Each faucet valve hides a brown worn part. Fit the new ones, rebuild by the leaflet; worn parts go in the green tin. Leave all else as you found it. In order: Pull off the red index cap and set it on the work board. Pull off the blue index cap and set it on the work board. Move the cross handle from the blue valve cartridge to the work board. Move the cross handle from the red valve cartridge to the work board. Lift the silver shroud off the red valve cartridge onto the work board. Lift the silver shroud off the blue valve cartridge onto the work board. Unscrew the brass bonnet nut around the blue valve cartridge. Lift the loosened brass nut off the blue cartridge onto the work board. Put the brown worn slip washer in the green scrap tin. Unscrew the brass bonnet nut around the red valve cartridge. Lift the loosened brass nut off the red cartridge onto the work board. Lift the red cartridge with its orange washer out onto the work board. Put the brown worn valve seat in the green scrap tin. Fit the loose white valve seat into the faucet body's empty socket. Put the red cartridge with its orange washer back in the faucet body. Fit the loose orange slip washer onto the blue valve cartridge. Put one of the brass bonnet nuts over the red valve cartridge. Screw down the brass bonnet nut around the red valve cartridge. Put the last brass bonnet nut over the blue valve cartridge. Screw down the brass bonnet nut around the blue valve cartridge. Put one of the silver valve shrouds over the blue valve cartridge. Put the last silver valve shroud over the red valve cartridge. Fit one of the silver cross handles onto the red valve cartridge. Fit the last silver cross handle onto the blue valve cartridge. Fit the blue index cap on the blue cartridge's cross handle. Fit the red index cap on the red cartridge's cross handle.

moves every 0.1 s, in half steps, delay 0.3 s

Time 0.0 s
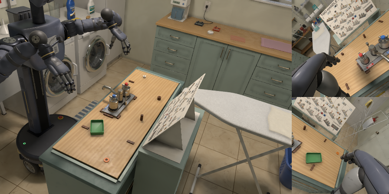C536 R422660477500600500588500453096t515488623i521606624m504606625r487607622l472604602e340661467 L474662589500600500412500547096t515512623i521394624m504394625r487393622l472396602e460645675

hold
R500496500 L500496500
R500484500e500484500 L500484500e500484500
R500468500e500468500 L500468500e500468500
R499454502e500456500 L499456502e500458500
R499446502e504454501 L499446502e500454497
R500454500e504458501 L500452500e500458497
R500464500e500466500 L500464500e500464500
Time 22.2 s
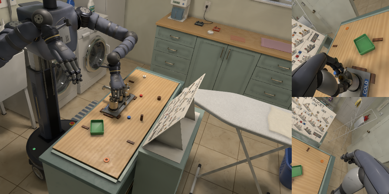C536 R436631455500600500584500445096t515488623i521606624m504606625r487607622l472604602e354632452 L477704521500600500464500593029t515476624i523431626m506431626r490459566l479461559e491653622

Lm499506499r500500497l501499498
Ll501499498
Lr500500497l500500498
Ll500500498
hold
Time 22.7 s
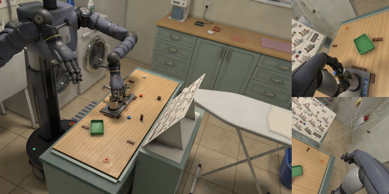C536 R436631455500600500584500445096t515488623i521606624m504606625r487607622l472604602e354632452 L477704521500600500464500593027t515474624i523432625m506432625r490460561l479460555e491654622

Lr500499497l500499498
L499488502
L499466502
L500448500t500492498r499499499l500499499
L501438496
L505452481e506468479
L507480458t500491498r500499499
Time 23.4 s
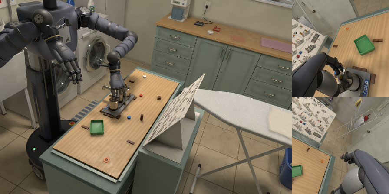C536 R436631455500600500584500445096t515488623i521606624m504606625r487607622l472604602e354632452 L477701521500600500464500593027t515473624i523432625m506432625r491459557l479459552e492652622

L513514437
L517540419
L518560415
L515572418
L515578425
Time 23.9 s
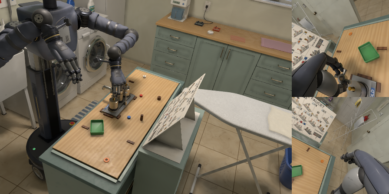C536 R436631455500600500584500445096t515488623i521606624m504606625r487607622l472604602e354632452 L479695511500600500464500593026t514474624i523433625m506433625r490457556l478458551e491649610

L514584433
L510582447e462534451
L506574469e470530470
L501558488e481524485
L501538498
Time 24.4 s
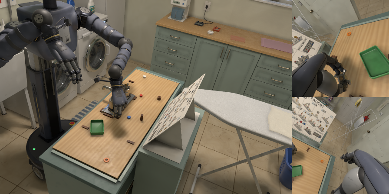C536 R436631455500600500584500445096t515488623i521606624m504606625r487607622l472604602e354632452 L483712492499600501464499593026t514474624i523433625m506433625r490457556l478458551e483656595

L502522501t500495499i500502499m500502499
Lt501500500i500501500m500501500
L500504500t500502500i500498500m500498500
Lt500503500i500497500m500497500
Lt500503500i500496500m500496500
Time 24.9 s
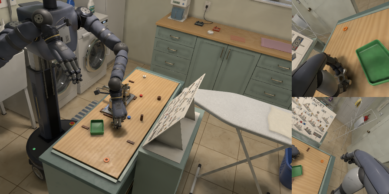C536 R436631455500600500584500445096t515488623i521606624m504606625r487607622l472604602e354632452 L484726488500600500464500593027t514474624i523432625m506432625r490457556l478458551e478662590

Lt500506500i500493500m500493500r500501502l500501501
Lt500504500r500503503l501502505
Lt500503500i501496500r500502506l500501503
Li501499500r500501504l500502506
L499486502t501503501i501498500m500498500l500501504
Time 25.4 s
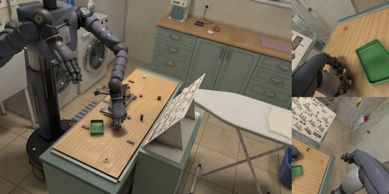C536 R436631455500600500584500445096t515488623i521606624m504606625r487607622l472604602e354632452 L484726488500600500464500593039t514480624i523426625m506426625r490458557l478458552e478662590

L499460502i500498500m500498500r500500502
L501434506r500500502l501500502
L504418518t500501500r500500502
L505416539r500500502e537458541
L508420562r500500502
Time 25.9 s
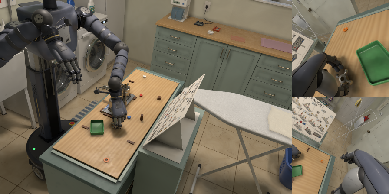C536 R436631455500600500584500445096t515488623i521606624m504606625r487607622l472604602e354632452 L484721488500600500464500593047t515484625i524422625m506422625r490460563l478461558e480659591

L510432581r500500502
L512442593
L513452598
L511458600e524474597
L513466601e517474599
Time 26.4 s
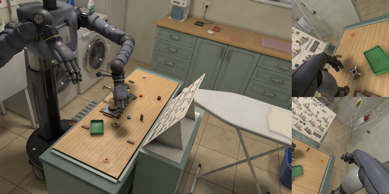C536 R436631455500600500584500445096t515488623i521606624m504606625r487607622l472604602e354632452 L486701503500600500464501593048t515485625i524422625m506422625r490460566l479461559e490650608

L513472604e509480603
L514478607e501486607
L512484608e494482606
L512492605
L513504601
